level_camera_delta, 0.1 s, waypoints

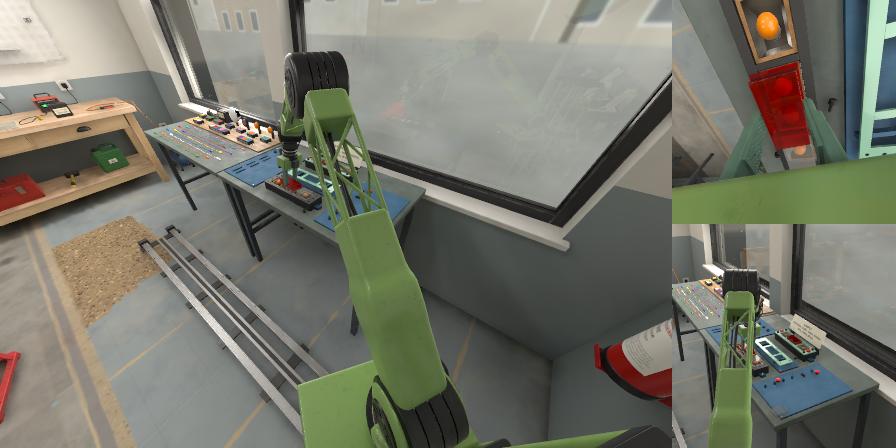R -221 580 939, -11 99 -5, 61 11 78, 47. Base. Head -16 42. Camera 1474, 0 67 74, 100 0 0

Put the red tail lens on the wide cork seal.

R500506500501501499492 B500500500 E497499
